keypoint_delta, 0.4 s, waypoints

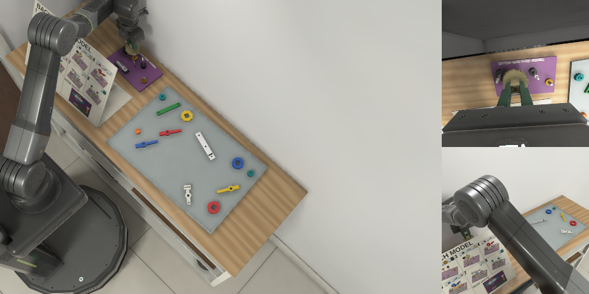R -197 1412 1001, 0 100 0, 71 0 -71, 17. Base. Camera 2376, 10 92 37, 99 -11 0

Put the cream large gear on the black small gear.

R502505498512500488488499512 B500500500
